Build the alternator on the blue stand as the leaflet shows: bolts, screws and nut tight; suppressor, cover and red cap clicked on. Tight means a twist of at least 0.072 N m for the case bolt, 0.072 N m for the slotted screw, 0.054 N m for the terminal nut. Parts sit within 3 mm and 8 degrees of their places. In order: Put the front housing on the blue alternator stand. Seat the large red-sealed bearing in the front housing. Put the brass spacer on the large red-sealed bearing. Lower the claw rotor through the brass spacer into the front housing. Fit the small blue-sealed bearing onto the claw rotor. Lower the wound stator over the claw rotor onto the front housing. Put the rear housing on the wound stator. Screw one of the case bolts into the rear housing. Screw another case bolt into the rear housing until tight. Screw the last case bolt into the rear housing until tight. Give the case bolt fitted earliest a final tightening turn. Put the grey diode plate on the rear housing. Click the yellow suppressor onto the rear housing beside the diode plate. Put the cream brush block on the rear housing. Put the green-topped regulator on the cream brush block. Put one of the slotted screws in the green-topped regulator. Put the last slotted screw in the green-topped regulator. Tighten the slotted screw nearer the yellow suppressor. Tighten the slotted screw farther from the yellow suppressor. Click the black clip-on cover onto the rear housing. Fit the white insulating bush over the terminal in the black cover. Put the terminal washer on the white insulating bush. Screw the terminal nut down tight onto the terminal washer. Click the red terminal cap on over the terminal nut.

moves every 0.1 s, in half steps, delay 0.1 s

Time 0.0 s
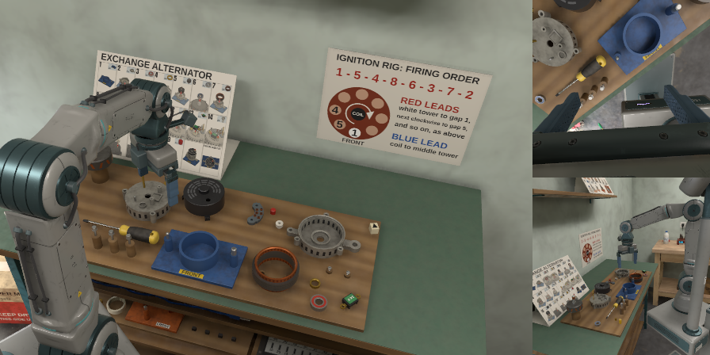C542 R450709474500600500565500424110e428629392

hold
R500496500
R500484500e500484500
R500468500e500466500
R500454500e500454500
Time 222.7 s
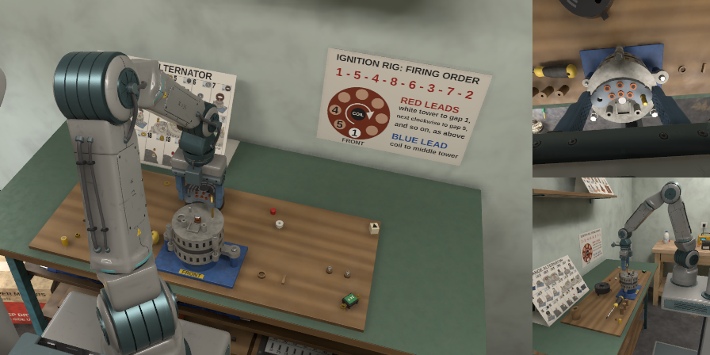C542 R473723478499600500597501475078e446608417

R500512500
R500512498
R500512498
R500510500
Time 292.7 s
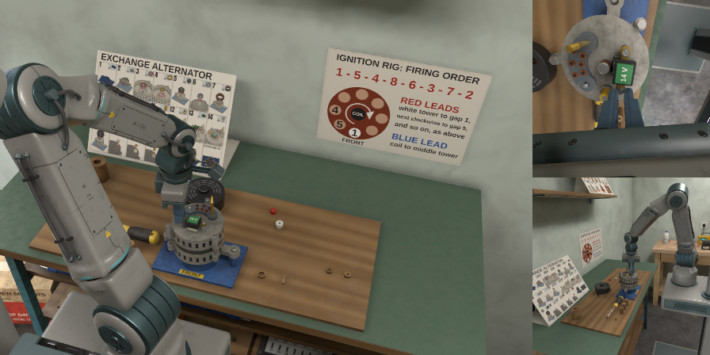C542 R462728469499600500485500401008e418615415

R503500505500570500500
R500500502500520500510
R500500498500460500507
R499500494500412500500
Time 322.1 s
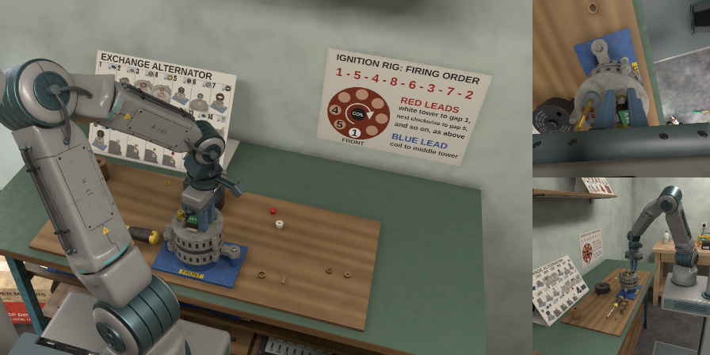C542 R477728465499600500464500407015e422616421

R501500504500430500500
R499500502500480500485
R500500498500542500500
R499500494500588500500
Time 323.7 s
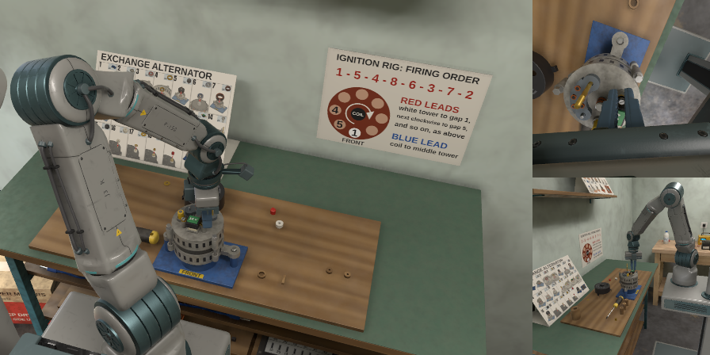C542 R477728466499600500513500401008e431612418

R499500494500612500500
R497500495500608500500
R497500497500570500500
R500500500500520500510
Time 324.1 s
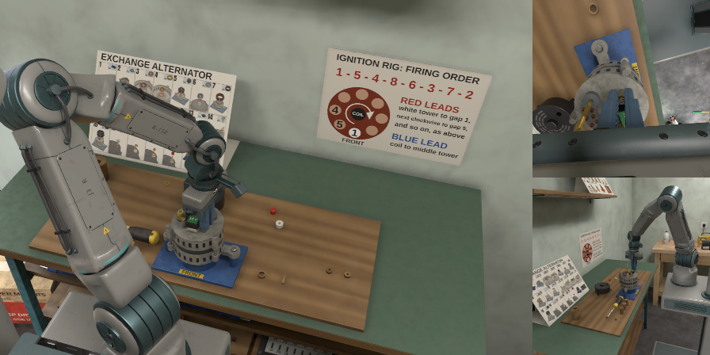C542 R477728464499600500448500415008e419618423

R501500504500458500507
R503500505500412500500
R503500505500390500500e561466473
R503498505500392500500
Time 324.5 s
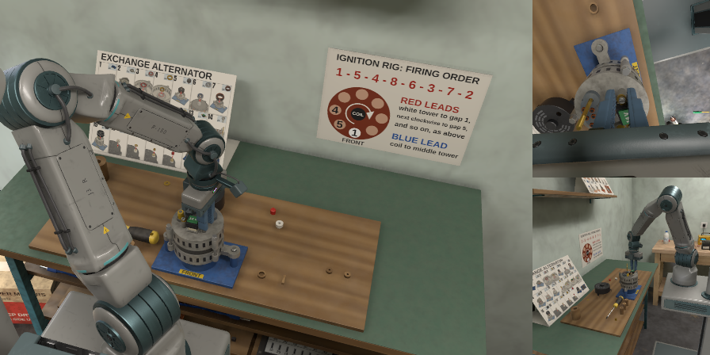C542 R477728465499600500464500407015e422616421

R499498504500430500500
R499498502500480500485
R499500496500542500500
R499500494500588500500e448526523
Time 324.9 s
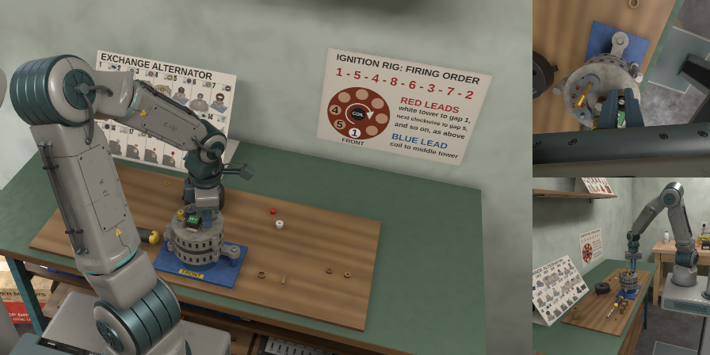C542 R477728466499600500514500401008e430612418

R499500494500610500500
R497500495500608500500
R497500497500570500500
R500500500500520500510
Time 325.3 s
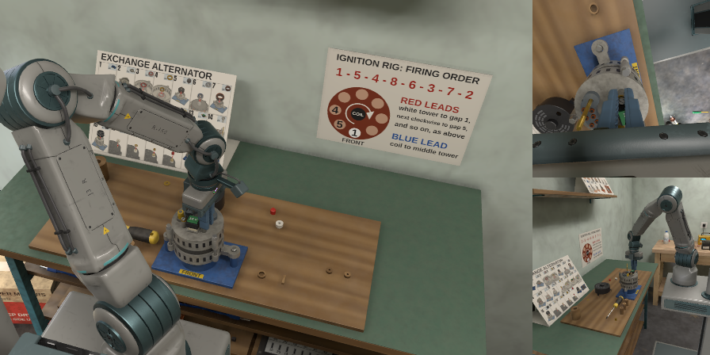C542 R477728464499600500448500415008e419618423

R501500504500458500507
R503500505500412500500
R503500505500390500500
R501500506500392500500e556470476
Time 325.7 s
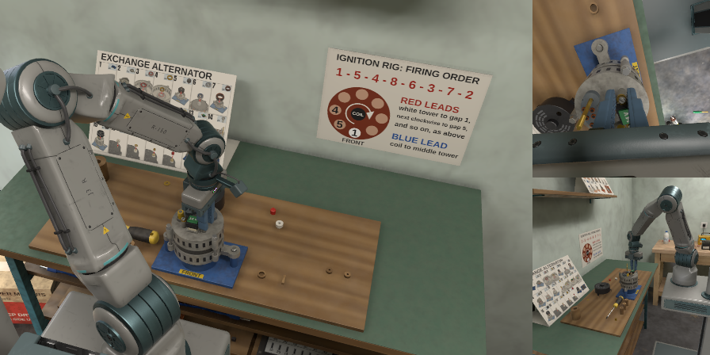C542 R477728465499600500464500407015e422616421

R499500504500430500500
R498500500500480500485
R501500496500542500500
R501500494500588500500
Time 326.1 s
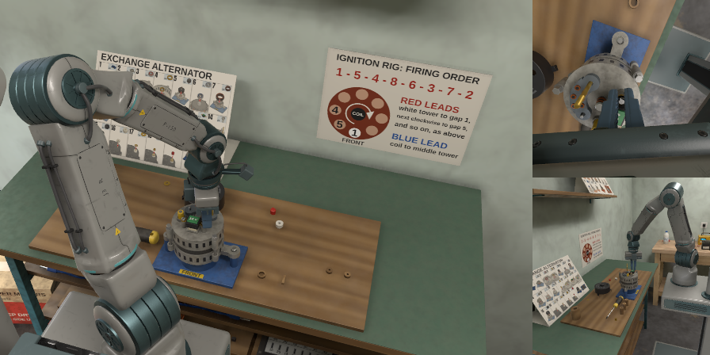C542 R477728466499600500514500401008e430612418

R499500494500610500500
R499500494500608500500e431542531
R499498496500570500500
R500498498500528498500
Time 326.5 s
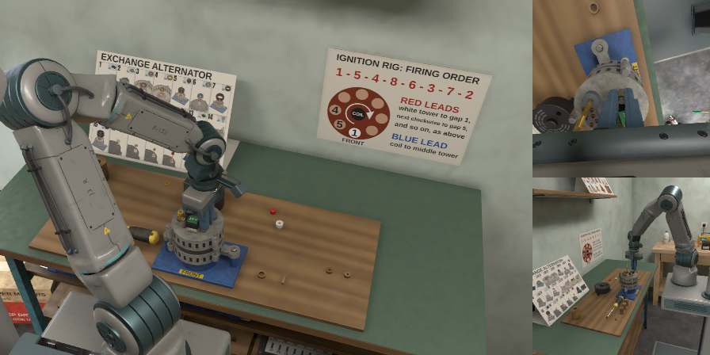C542 R477728464499600501448500414008e419617423

hold
hold
R503500503498454500510
R503500505498408500507
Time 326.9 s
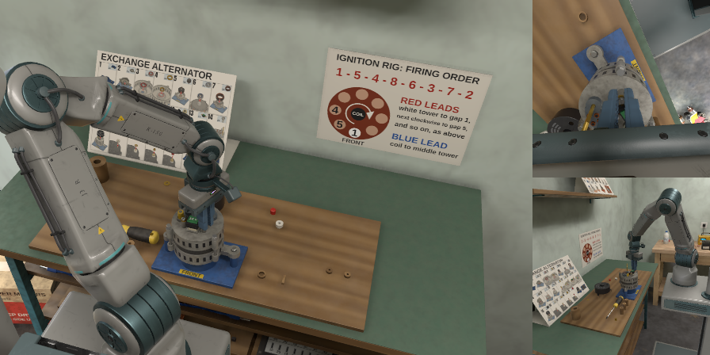C542 R477728464500600500438500422008e416619424

R504500507500386502500
R501500506500394502500
R499498504500432500500
R500498502500480500485
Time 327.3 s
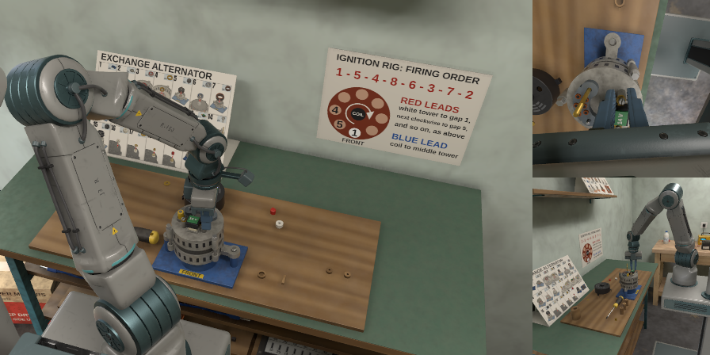C542 R477728465499600500503500400015e429612419

R500500498500540500500e471512509
R499500494500588500500
R498500492500612498500
R497500495500608500500
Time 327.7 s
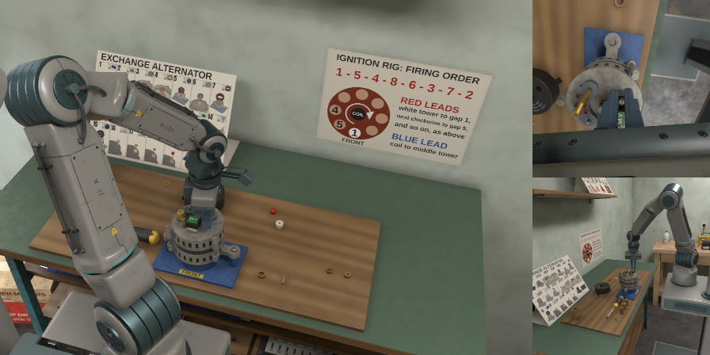C542 R477728465499600500485500401008e426614420

R497500497500570500500
R498500500500520500510
R501500504500460500507
R503500505500412500500e548468478
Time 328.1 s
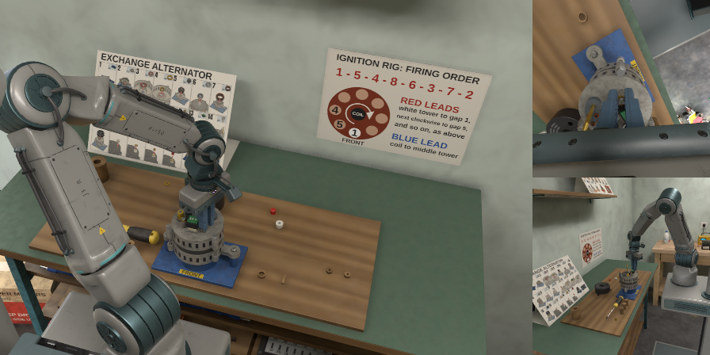C542 R477728464499600500439499421018e417619424

R503500505500388500500
R501500506500392500500
R499500504500430500500
R500498502500480500485
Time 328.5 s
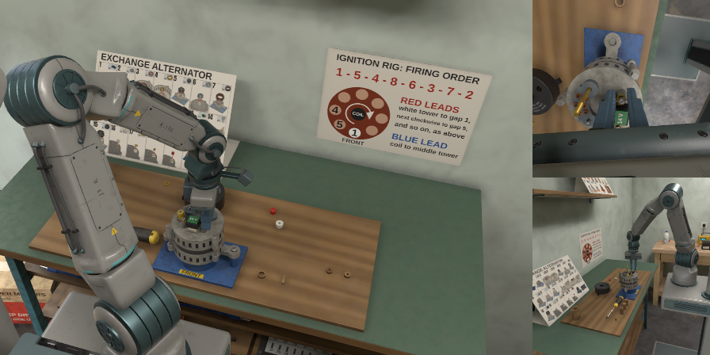C542 R477728465499600500503500400015e429612419

R500500498500542500500e474512511
R499500494500588500500
R499500494500612500500
R497500495500608500500e431540531
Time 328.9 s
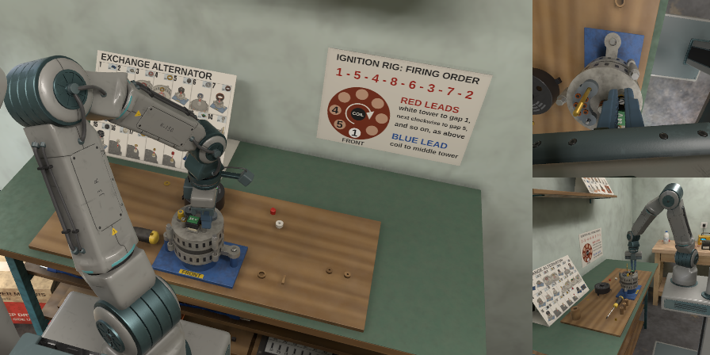C542 R477728465499600500485500401008e426614420

R497500497500570500500
R500500500500520498510
R502500501500460500507
R503500503500412500500
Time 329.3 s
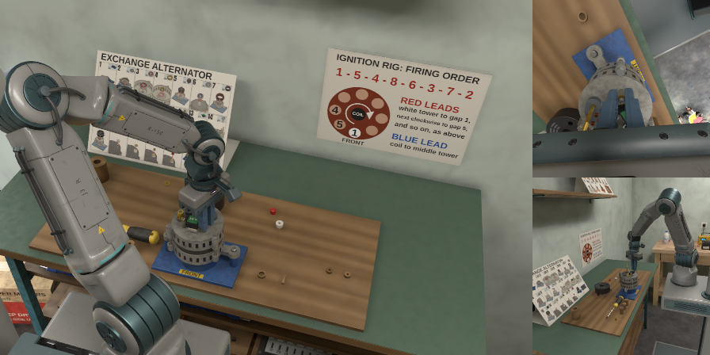C542 R477728464499600500439500421018e417619424

R503498505500390500500
R501498506500392500500
R499500504500430500500
R500500502500480500485
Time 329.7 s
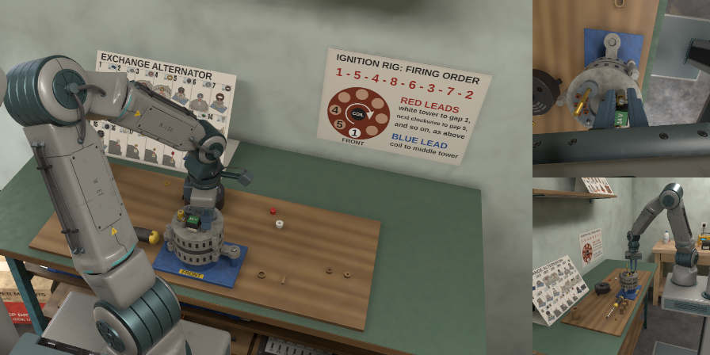C542 R477728465500600500503500400015e429612419

R500500498500542500500e472514513
R499500494500588500500
R499500494500612500500
R497500495500608500500
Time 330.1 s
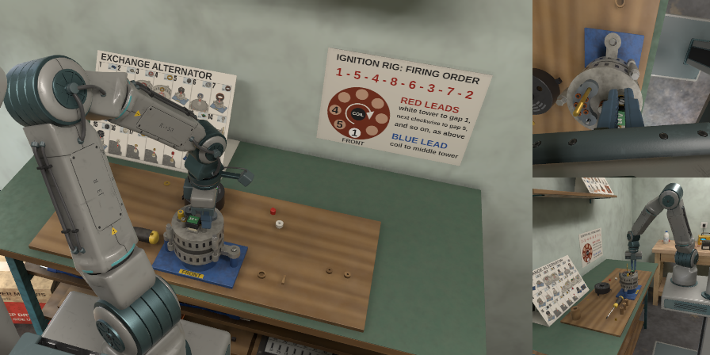C542 R477728465499600500485500401008e425614420

R497500497500570500500
R500500500500520500510
R501500504500458500507e518488491
R503500505500412500500
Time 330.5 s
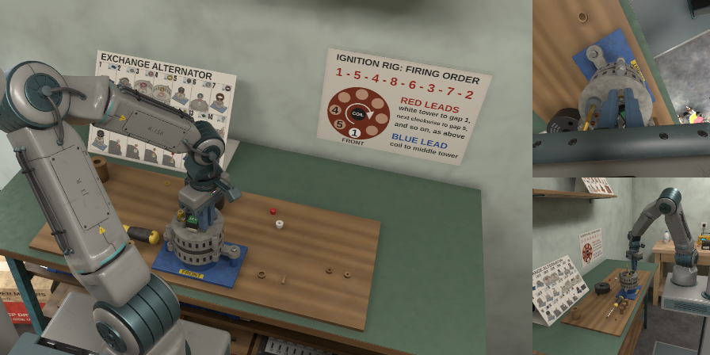C542 R477728464499600500439500421013e417619424

R503500505500390500500
R503498505500392500500
R499498504500430500500
R499500502500480500485
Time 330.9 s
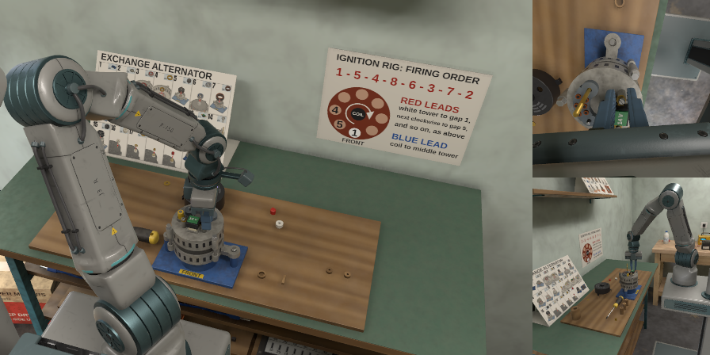C542 R477728465499600500503500400015e429612419

R500500498500542500500e472514513
R499500494500588500500
R499500494500612500500
R497500495500608500500
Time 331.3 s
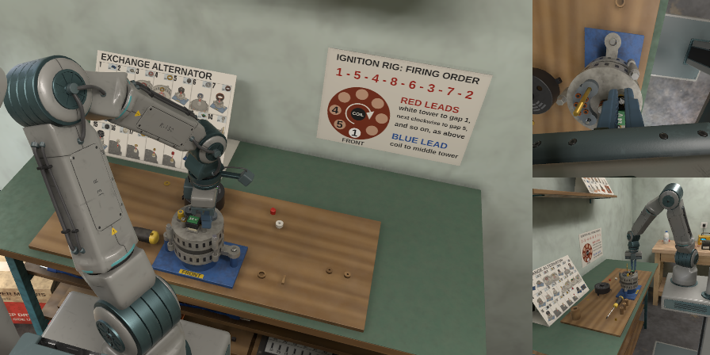C542 R477728465499600500485500401008e425614420

R497500497500570500500
R500500500500522500510
R501500504500460500507
R503500505500412500500
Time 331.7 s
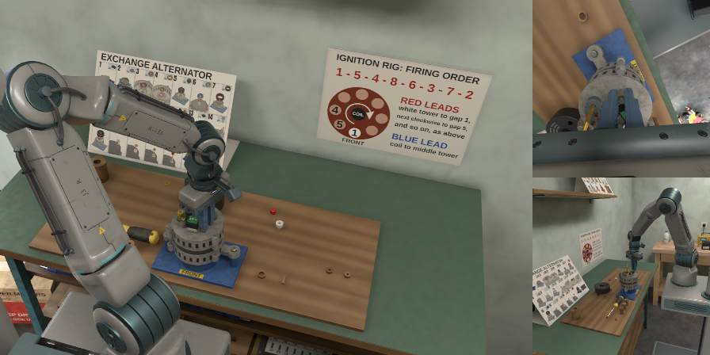C542 R477728464499600500439500421013e417619424

R503500505500390500500e559464473
R503500505500394500500
R499500504500430500500
R499500502500480500485
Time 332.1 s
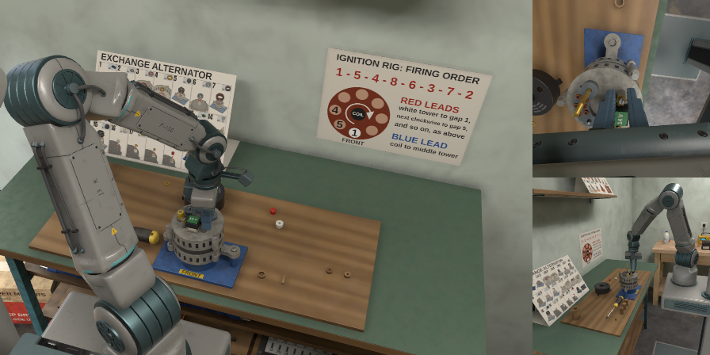C542 R477728465499600500503500400015e428613419

R499500496500542500500
R499500494500588500500e448526521
R499500494500610500500
R497500495500608500500
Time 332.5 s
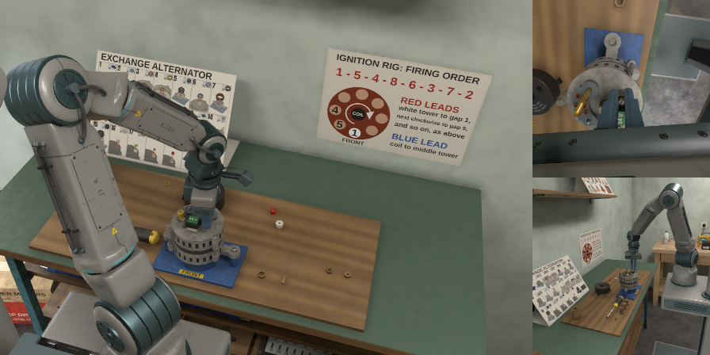C542 R477728465499600500484500401008e426614420

R497500497500570500500
R500500500500520498510
R501500504500458500507
R503500505500412500500
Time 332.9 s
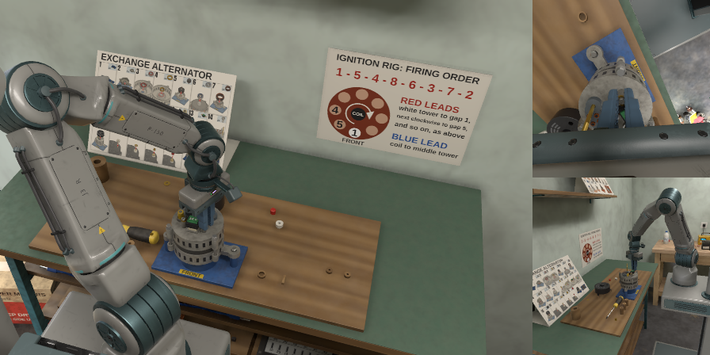C542 R477728464499600500439500421018e417619424

R503498505500390500500
R501498506500392500500e558470476
R499500504500430500500
R500500502500480500485
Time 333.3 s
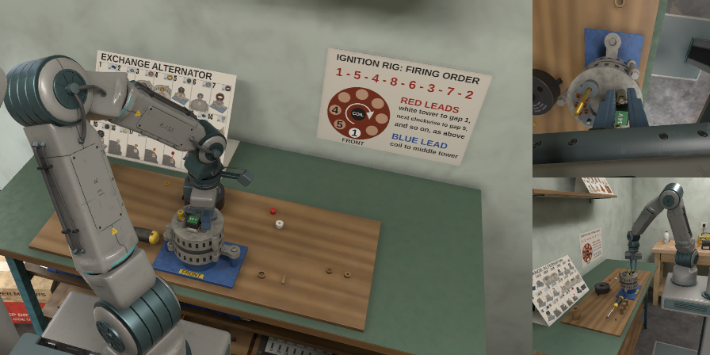C542 R477728465499600500503500400015e428612419

R501500496500542500500
R501500494500588500500
R499500494500610500500
R497500495500608500500e430544532
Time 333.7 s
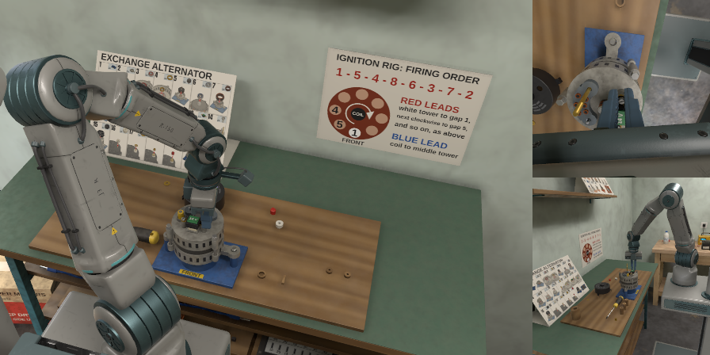C542 R477728465499600500485500401008e426614420

R497500497500570500500
R500500500500520498510
R502500501500460500507
R503500505500412500500
